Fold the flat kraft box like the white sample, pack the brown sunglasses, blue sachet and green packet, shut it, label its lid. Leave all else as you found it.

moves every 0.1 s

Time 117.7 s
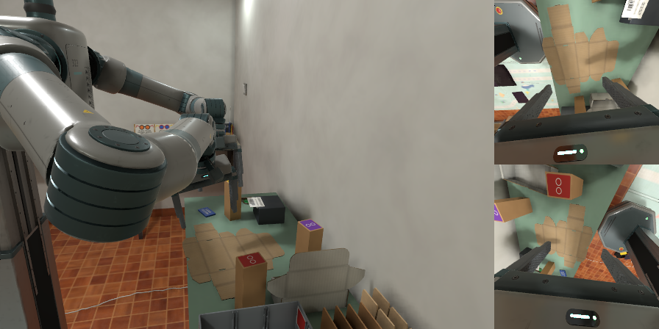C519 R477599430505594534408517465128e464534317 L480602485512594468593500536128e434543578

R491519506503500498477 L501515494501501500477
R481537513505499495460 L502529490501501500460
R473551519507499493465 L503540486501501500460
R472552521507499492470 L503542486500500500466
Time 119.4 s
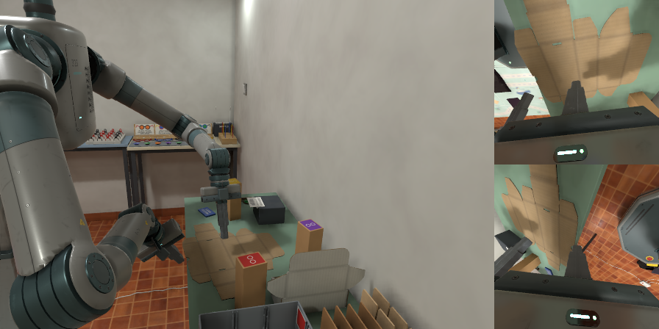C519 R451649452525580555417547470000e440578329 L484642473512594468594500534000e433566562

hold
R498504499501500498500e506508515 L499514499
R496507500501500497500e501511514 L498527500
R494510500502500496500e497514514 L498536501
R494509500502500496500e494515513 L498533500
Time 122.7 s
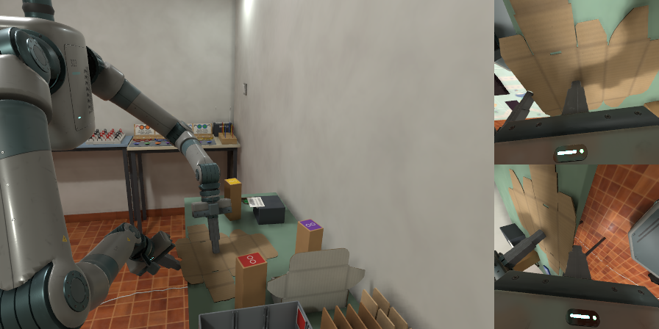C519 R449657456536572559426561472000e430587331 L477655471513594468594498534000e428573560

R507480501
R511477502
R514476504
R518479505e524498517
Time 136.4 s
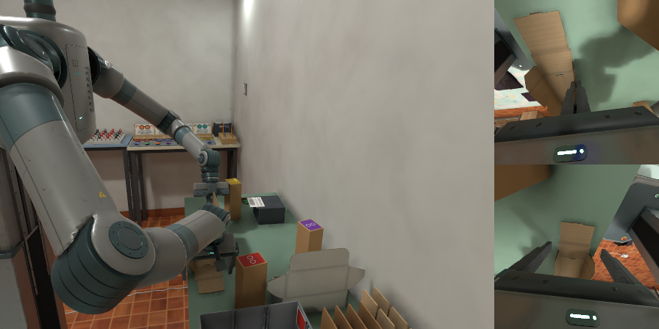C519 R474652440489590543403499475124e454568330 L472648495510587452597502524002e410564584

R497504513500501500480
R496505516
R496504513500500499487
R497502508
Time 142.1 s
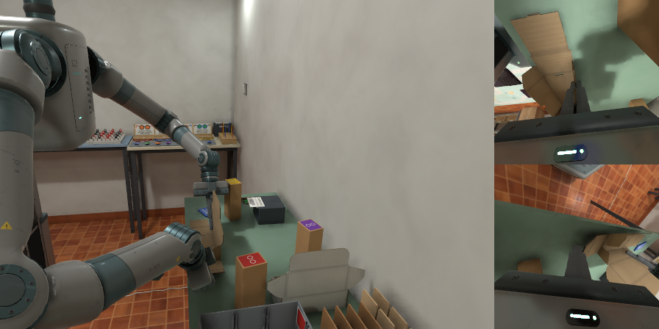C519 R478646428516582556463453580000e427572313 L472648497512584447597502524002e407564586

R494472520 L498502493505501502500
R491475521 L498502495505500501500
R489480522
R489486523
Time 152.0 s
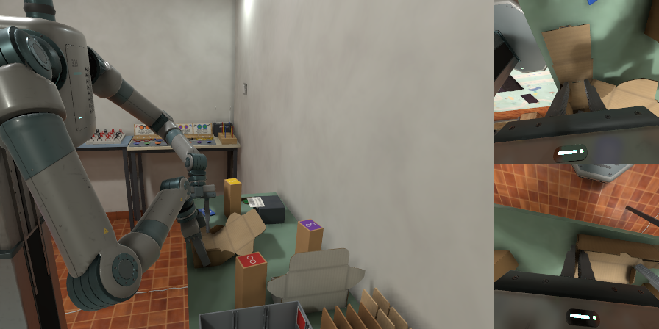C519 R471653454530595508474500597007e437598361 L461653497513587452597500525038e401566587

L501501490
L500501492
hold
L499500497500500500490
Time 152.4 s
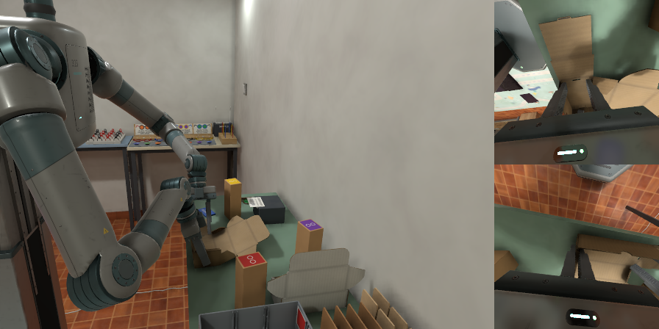C519 R471653454530595508474500597007e437598361 L461653495513587452597500526048e402567586

L498500501500500500490
L497500506500500500490
L494501514500500500490e490486515
L492500521500498501490
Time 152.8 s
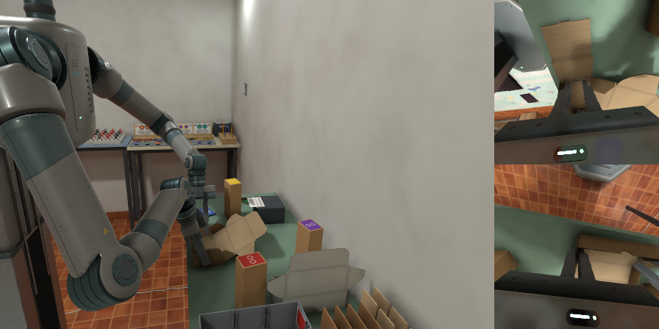C519 R471653454530595508474500597007e437598361 L461653497513587452597499526028e401566587

L487491528497487504485
L483482533493474507474
L480477534490465509500
L481480533489462510500
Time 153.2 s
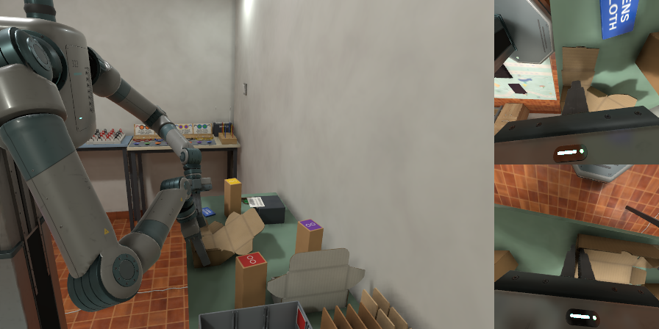C519 R471653454530595508474500597007e437598361 L456648508520585451587508549000e389560596

L485485529489461511500
L488490526489461512500
L490494523489461513500
L490496522488461513500
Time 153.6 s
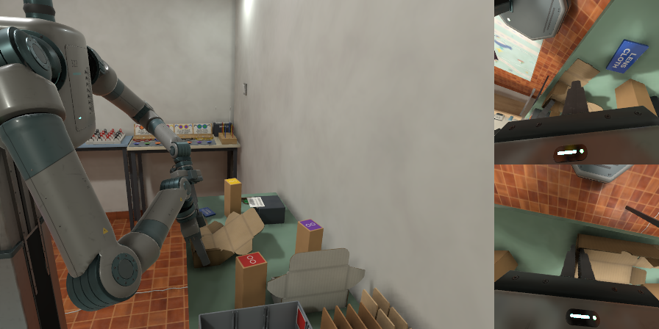C519 R471653454530595508474500597007e437598361 L452643519531582452553527580000e374556601

L490498522488461513500
L491499521489462513500
L492499517490468511500
L494499512493475509500
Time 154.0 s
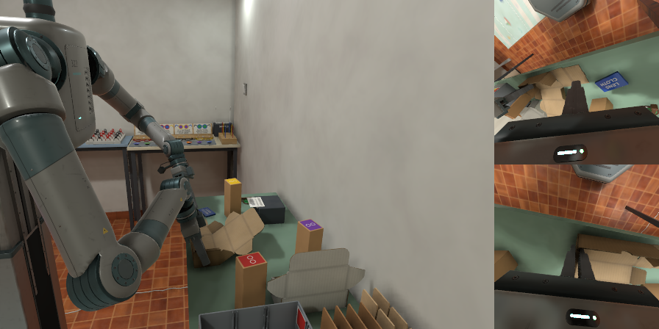C519 R471653454530595508474500597007e437598361 L450643528540581457509543590000e363555603

L496500506496485505500
hold
L498501498
hold
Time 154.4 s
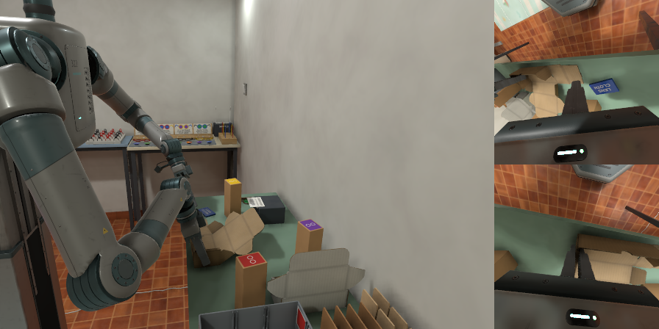C519 R471653454530595508474500597007e437598361 L449642530542582460494546588000e360555603

hold
L502501489501513493524
L506500481502526486540
L508500477502534481534
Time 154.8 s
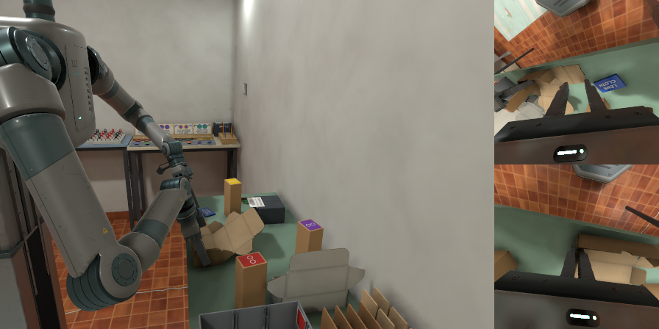C519 R471653454530595508474500597007e437598361 L451642527542578453515545588049e362554603

L508499477502534480500e526482508
L507499478502531481524e530480508
L507498481503527483500e530483506
L506499483503525485500e523490503
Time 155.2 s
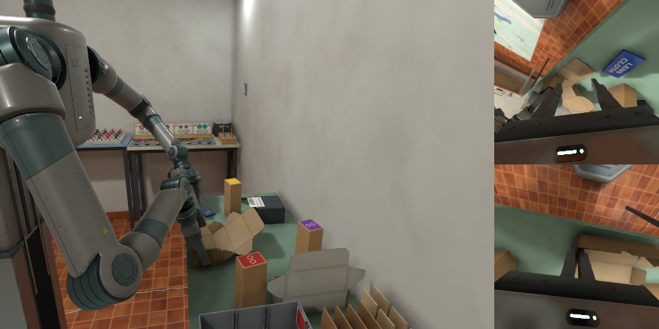C519 R471653454530595508474500597007e437598361 L454642522539570440554535576074e371550604

L506500484503525485525e512503498
L506500482503527484500e501517492
L506499481504529482524e494528487
L507501478503532480500e497534483
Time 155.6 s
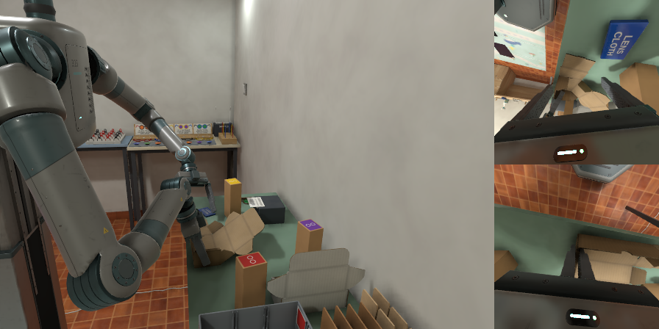C519 R471653454530595508474500597007e437598361 L457642517531565431581519555122e375553602

L508505476503534479505
L509511471501528482500
L510517468499519487500
L509521468498509493500
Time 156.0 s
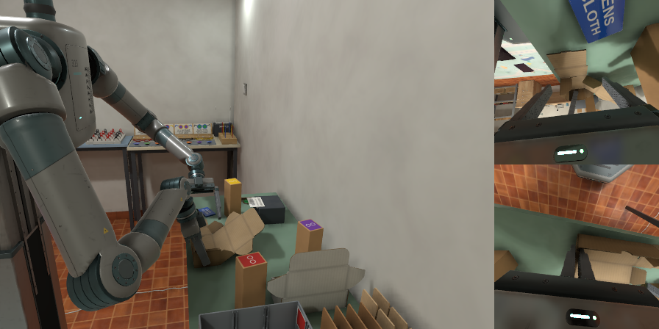C519 R471653454530595508474500597007e437598361 L460646508521559422596501527127e380565595

L508521470498503496500
L507518473
L506515475
L502510480502500501500
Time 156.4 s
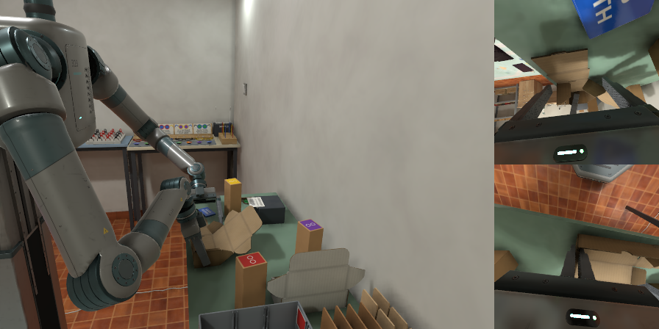C519 R471653454530595508474500597007e437598361 L463652499521558421597500526128e383573588

L498504484504500501500
L494499488508501502500
L493497490511501503491
L495494491514501504500e519480510
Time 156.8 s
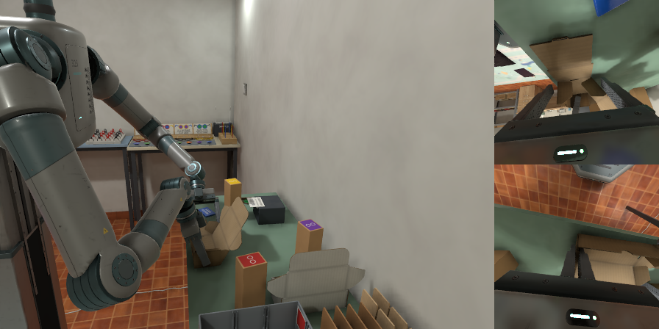C519 R471653454530595508474500597007e437598361 L462652496520565427597499526119e387571589

L497492492516501505484
L499490492517501505500
L499490493517501505485
L499490492516501505500
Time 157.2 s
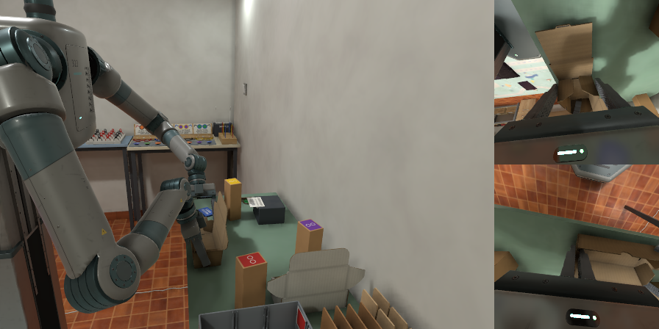C519 R471653453530595510474498597008e437598359 L462649496517579441596500527092e395567590

L499490492515501505490
L499492492512502504490
L499495492509502502500
L498498493506502501500
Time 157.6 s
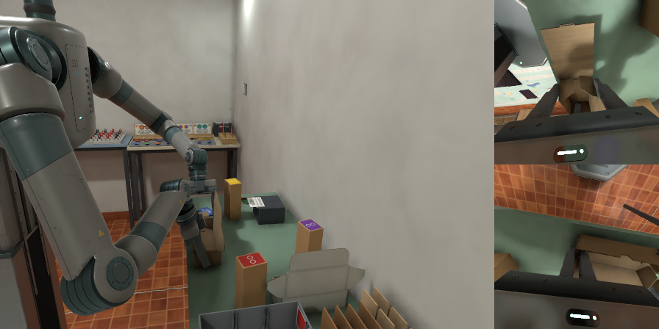C519 R472653453530595511475496597010e436598358 L462647495514585450596500527087e400566588

hold
L498500493
hold
hold
L498505494499502500500
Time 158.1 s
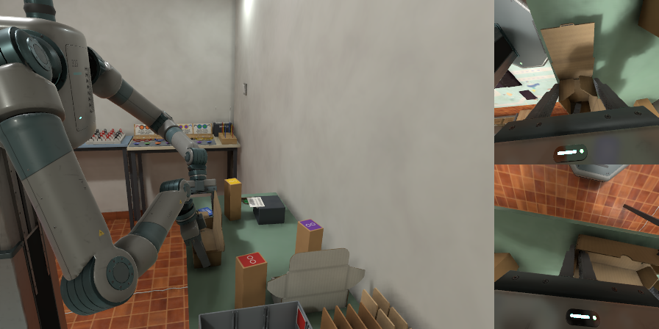C519 R471653453530595511475497597010e436598358 L462646495514586451596500528086e400566588

L498510497496502499500
L497514499494501498500
R499502503497499500495 L497514501494501498500
L498512501495501498500
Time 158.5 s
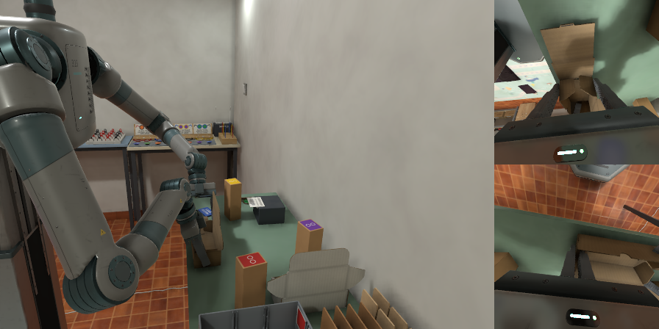C519 R471653454530595510475498597007e436598359 L461650496516580442596501528084e397567589

L498510502497501499500
R500505500 L498507501499501500490
R500509499 L498504501501500500490
R500512497
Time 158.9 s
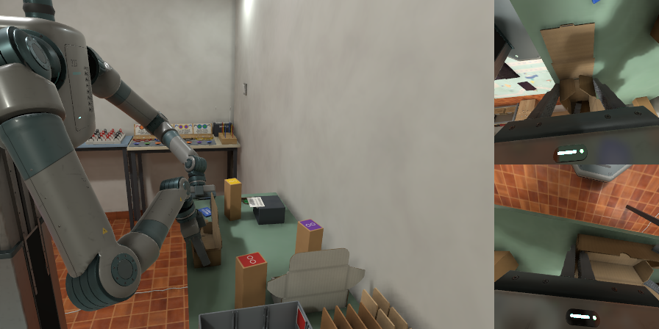C519 R471653454530595508475500597007e437598361 L461652497517578439596500527083e395567589

R500514496
R500501499500500500500 L500500498500500500500
hold
hold
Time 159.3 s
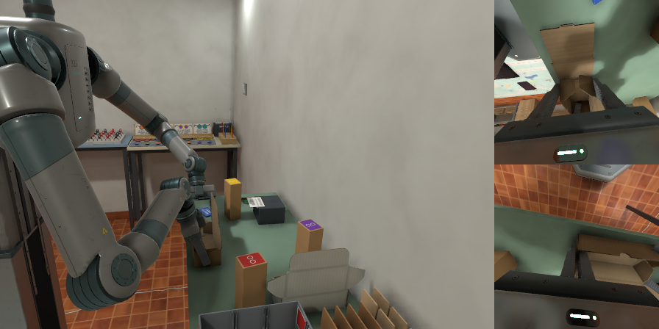C519 R471653454530595508475500597007e437599361 L462652497517577439596500527083e394567590

hold
hold
hold
hold
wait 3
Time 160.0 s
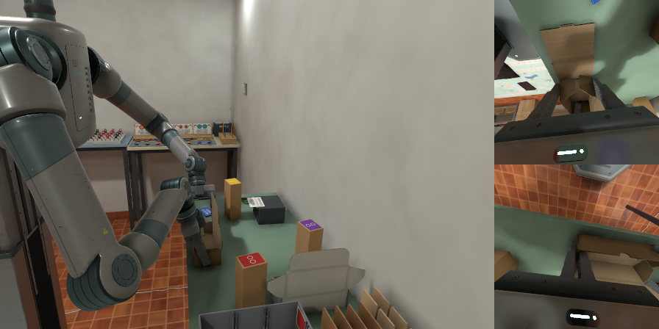C519 R471653454530595508475500597007e436599361 L462652497517578439596500527083e395567590

R499504499
R499507498
R499510497
R500513496
R500516494
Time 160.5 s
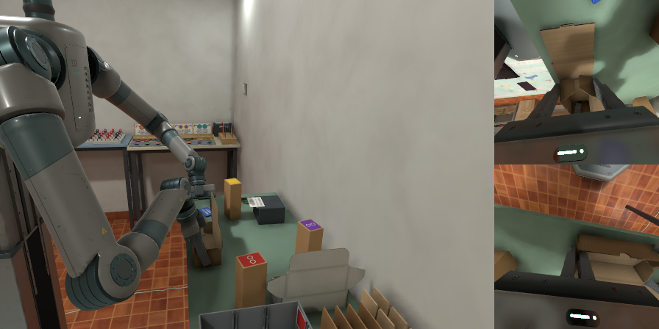C519 R471653454530595509475499597007e436598361 L462652497517578440596500528083e395567589

R500518493
R500520492
R500521492
hold
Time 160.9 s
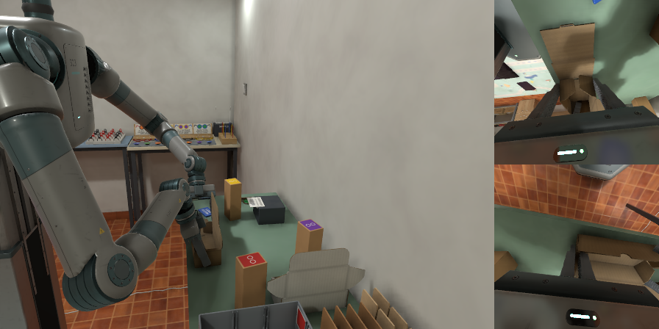C519 R472653454532594509475499597008e436599361 L461651497517578439596500528083e395567589

R500519492
hold
hold
hold
R499512494
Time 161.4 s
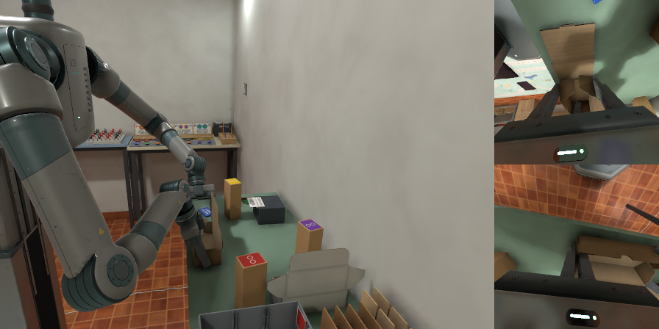C519 R472654454531595509474499597007e436599360 L461652497517578439596500528083e395567589

R499507496 L499501498501500500529
R499504498
R499502499
R500501499
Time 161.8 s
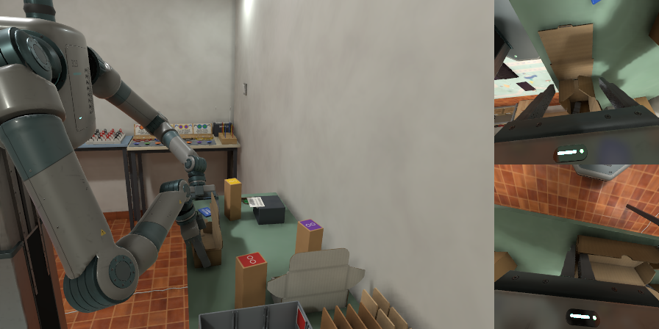C519 R472654454531595509474500597007e436599361 L462652497518578440596500528112e395567590

R500501499
hold
hold
hold
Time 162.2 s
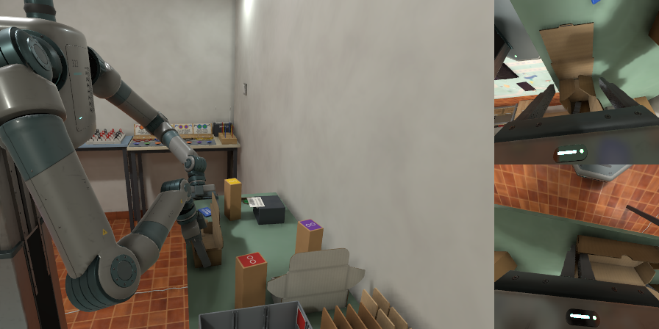C519 R472654454530595508475500597007e436599361 L462652497518578440596500528112e394567590

hold
hold
L499501497
hold
hold
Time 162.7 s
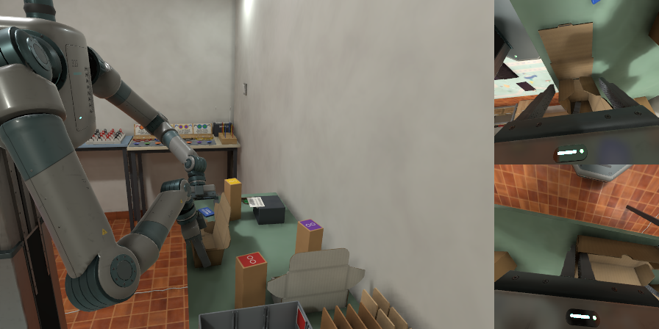C519 R472654454530595508474500597007e436599361 L462652497518578440596500528112e394567590

L498492498507502503500
L497483499515502505500
L498474497521502506500
L499472495523501506500
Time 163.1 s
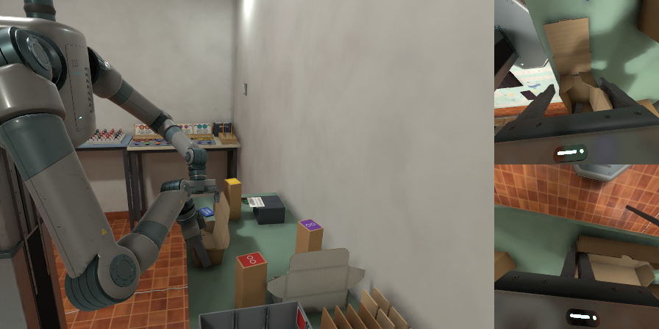C519 R472654454530595509474499597007e436599361 L461646497513587453596500526112e400565589

L501472492523501506500
L503475489523500507500
L508481484521500508500
L514488478520501510486
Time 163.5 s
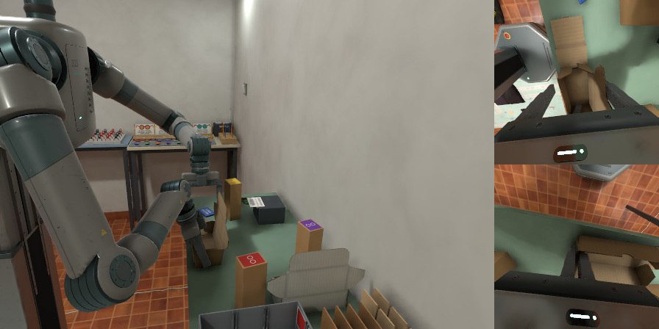C519 R472654454530595509474499597007e436599361 L463637493505597477596501527107e417564580

L519494473517501512500
L523498468514501513474
L524500464511501513500
L524500460507501512473
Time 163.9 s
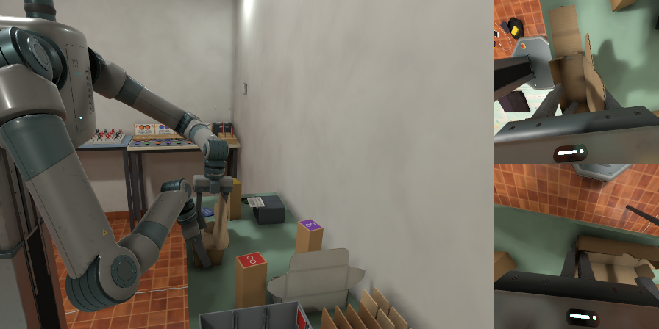C519 R472654454530595508474500597007e436599361 L471636483490599494596511526058e437563560

L524501458504501511500
L521502457500501509480
L518503457499500507500
L514504458498500506496
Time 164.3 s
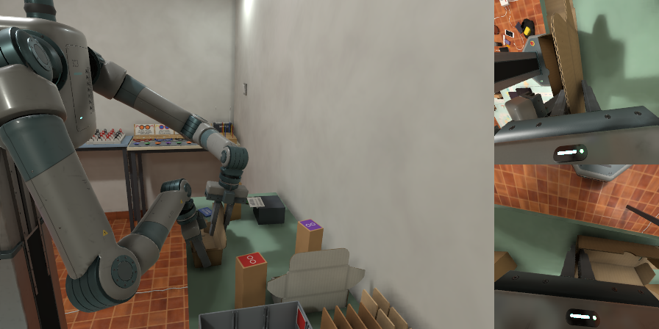C519 R472654454530595508475500597007e436599362 L478637468479598495594522526022e448563541

L510505462498500504500
L507506466498500503500
L504506475
L502506482e501500496
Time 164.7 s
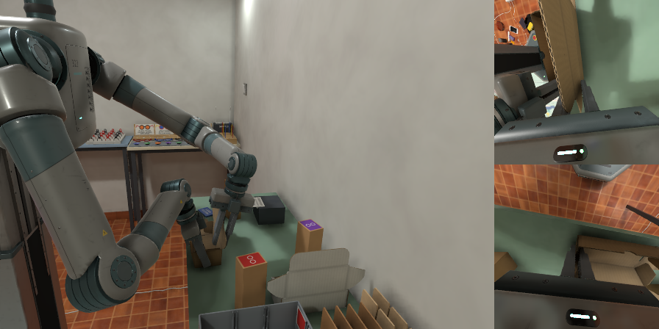C519 R472654454530595508475500597007e436599361 L481638458475597494593526525023e451564529

L500505490500500500500
hold
L499502498
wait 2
R499503499 L498505499
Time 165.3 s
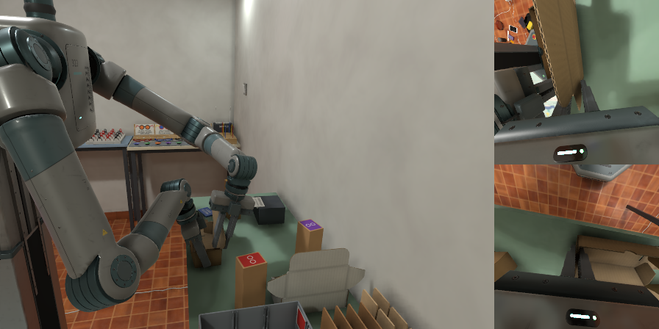C519 R472654454531595508475500597007e436599362 L481639456475597494593526525022e452563527

R499504499 L498510499
R499506499 L498514499
R499508499 L498516499
R499509499 L499516499
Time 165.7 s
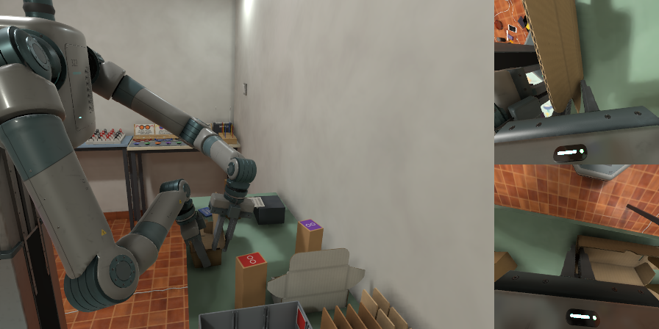C519 R472654454531595508475500597007e435599362 L481642456475597494593526525023e451564526

L499516499
R499509499 L499518499
L499518499
hold
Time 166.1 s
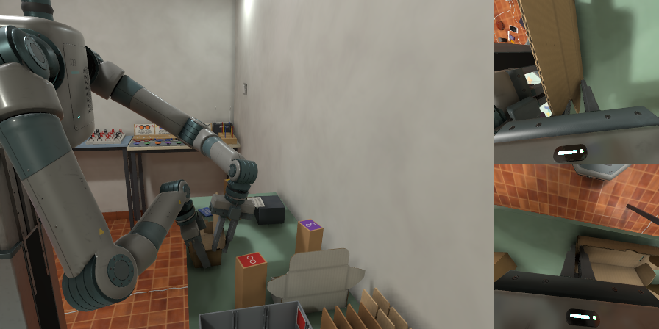C519 R472655454531595509475500597007e435599361 L481642456474596494593527525024e451564525

hold
hold
hold
R499505499 L498509499500500498504
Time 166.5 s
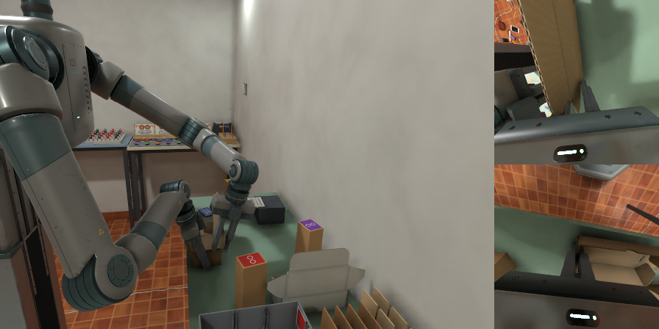C519 R472655454531595509475500597007e435599361 L481642456473596494593528525024e451565525

R499503499 L498501499
R499501499 L497493501
L495486505500500498500
R499500498 L494483518501500497500
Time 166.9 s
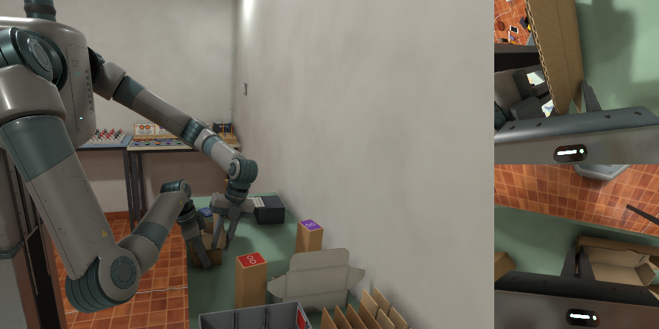C519 R472655454531595508474500597007e436599362 L481641457474596494593526525028e451564527

L491485531501500495500
L486491545502500493500
R499501499 L483496554502500491500
L481499558500499488500e462494579
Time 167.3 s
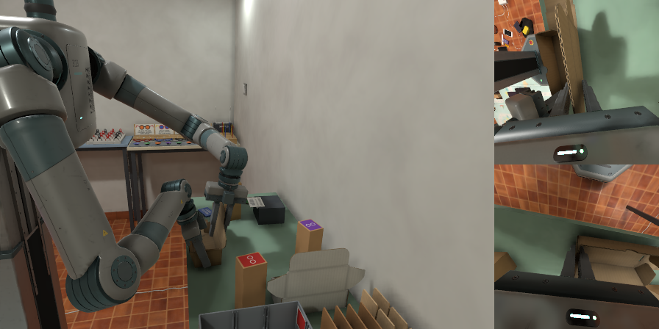C519 R472654454530595508474500597007e436599362 L477636471482598495595518525028e447563543

L479500556496499486518
L476501546492499484500
L473502534489499485540
L471504520487500487540
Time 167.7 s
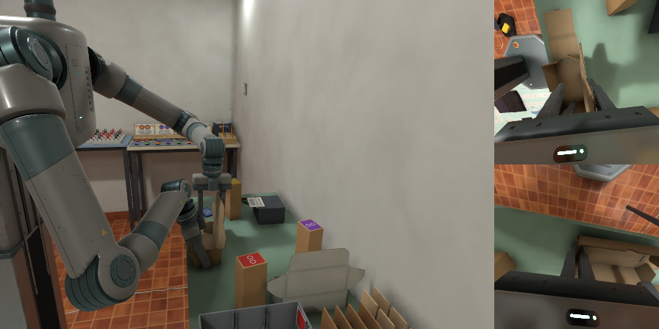C519 R472654454530595508475500597007e435599361 L470636489501599487597503526076e431562568

L472505509486500489540
L475507502486501491540
L481510499487500494513
L489519498491500497500
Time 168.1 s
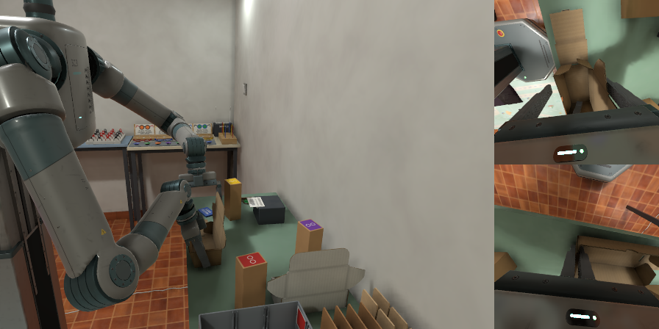C519 R471654454530595508475500597007e435599361 L461638492512595471597496526128e413565581

L495526498
L501523499
L505513500
L507504500
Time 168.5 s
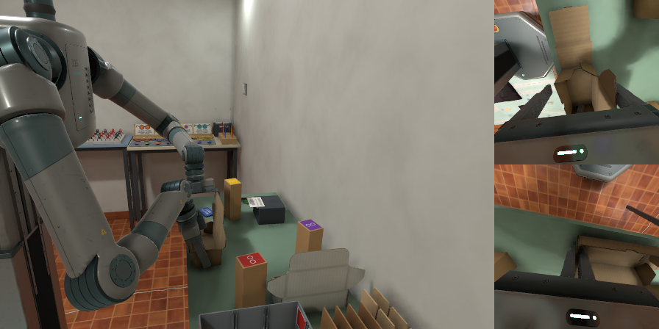C519 R472655454530595508475500597007e435599361 L461645492512593467596496526128e409568582

L505500500500500500485
L503500499
L501501499500500500467
L500502499500500501500
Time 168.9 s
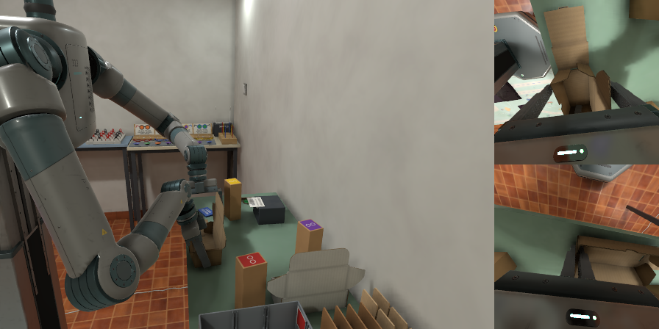C519 R472655454530595508475500597007e435599361 L463645492513593467596496526128e410567581

R499501499500500500510 L499502498500500502460
R499501499500500498500 L499502498499500503460
R500499500500500497500 L499502498499500503467
R500494500499501495500e506503521
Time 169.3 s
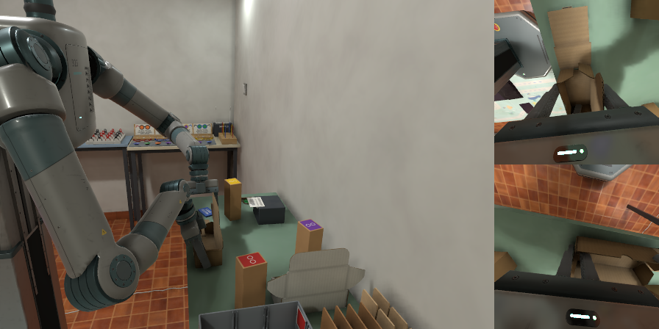C519 R472654454532595508475500597017e435599362 L463645492510593466596499526088e411567581

R501489500497502494500
R501490499496502494500
R501495498496502496500
R500499497497501498500
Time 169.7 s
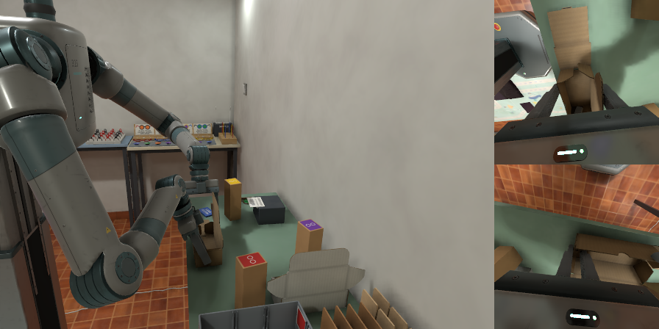C519 R472651455538593504477506597017e436600364 L463645492510593466596500526087e411567581

hold
hold
hold
R499501499500500500483
